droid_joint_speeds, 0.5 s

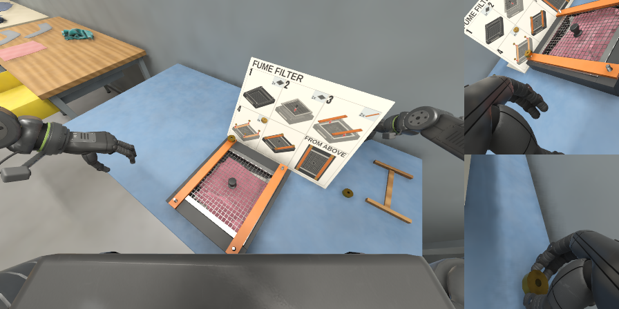R joints 76 79 -90 79 104 -41 -23, 532 -494 38, 0 0 -100, 96 27 0, 21, tips 13 23 104, 21 57 105, 5 56 105, -9 35 47, -18 35 43. L joints 114 102 -105 133 110 -67 -30, 339 300 156, 0 0 -100, -50 86 0, 49, tips 13 -8 105, 20 -70 105, 5 -70 105, -8 -34 55, -18 -33 50. Torso joints 697. Base. Head 0 55. Camera 125 0 506, 57 0 -82, 0 -100 0

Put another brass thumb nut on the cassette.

[-0.05, -0.01, 0.01, -0.02, 0.02, 0.03, -0.03, 0.93, 0.002, 0.010, -0.006, -0.002, -0.006, -0.002, 0.000, -0.006, -0.002, 0.000, 0.002, 0.000, 0.000, 0.000, 0.000, 0.01, 0.01, -0.07, 0.01, -0.04, 0.04, -0.01, 0.39, 0.000, 0.000, 0.000, 0.000, 0.000, 0.000, 0.000, 0.000, 0.000, 0.000, 0.000, 0.000, 0.000, 0.000, 0.000, 0.084, 0.000, 0.000, 0.000, 0.00, 0.00]
